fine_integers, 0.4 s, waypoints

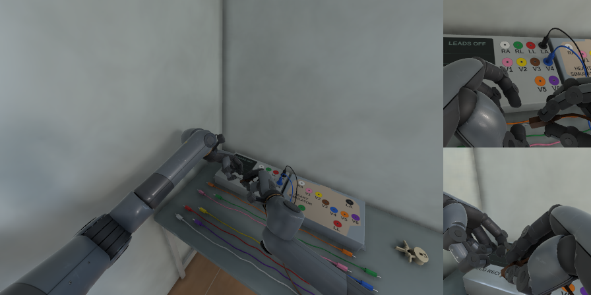R 587 -72 174, 52 55 -66, 85 -41 33, 1, tips 17 39 122, 24 58 124, 6 57 124, -13 42 57. L 617 -42 162, -52 -49 -70, -85 40 35, 10, tips 17 -28 107, 26 -65 109, 6 -44 74, -13 -41 66. Base. Camera 137 3 668, 79 2 -61, 3 -100 0
58708,-7217,17377,-22047,-16068,-12221,146,1692,3934,12208,2446,5767,12428,560,5693,12430,-1347,4194,5699,61706,-4230,16204,13927,-18982,1223,1007,1678,-2781,10744,2560,-6492,10869,560,-4384,7422,-1315,-4058,6593,0,0,0

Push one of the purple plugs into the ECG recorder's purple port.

59242,-8578,17956,-22340,-16180,-11883,0,2098,6863,10755,2348,4130,11714,560,4128,11569,-1327,4120,5761,61039,-2868,15592,14103,-19137,1236,595,1733,-2977,10696,2555,-6346,10817,560,-4389,7446,-1336,-4084,6592,-3,0,-1
